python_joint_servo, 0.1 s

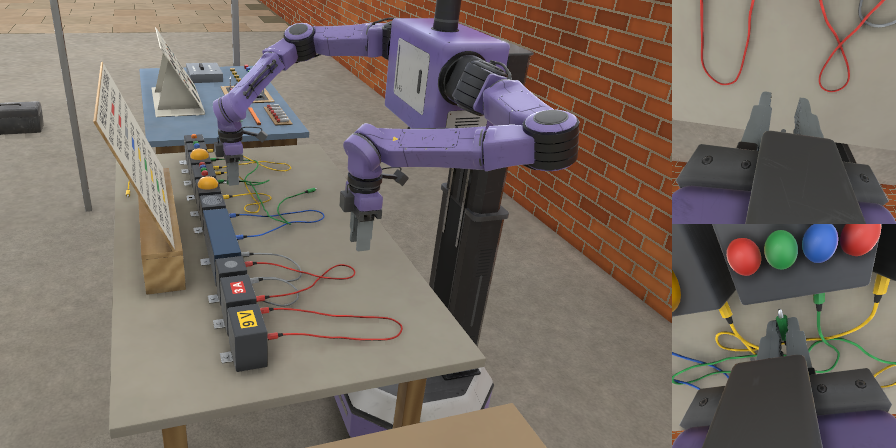R joints 86 34 68 78 -66 -78 63, 562 -196 858, -1 0 -100, 5 -100 0, 11. L joints 110 93 56 129 -71 -95 68, 364 359 947, 0 0 -100, 2 -100 0, 30. Torso joints 818. Base. Camera 744 1380 1569, -27 -84 -47, -96 28 5
right.servo_j([1.497, 0.597, 1.188, 1.356, -1.146, -1.358, 1.094])
right.gripper.move(0.011)
left.servo_j([1.921, 1.615, 0.971, 2.254, -1.241, -1.661, 1.185])
left.gripper.move(0.030)
torso.move(0.818)
base.move(0.000, 0.000, 0.000)

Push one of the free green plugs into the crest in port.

right.servo_j([1.464, 0.557, 1.184, 1.275, -1.153, -1.324, 1.072])
right.gripper.move(0.000)
left.servo_j([1.921, 1.617, 0.971, 2.256, -1.242, -1.661, 1.185])
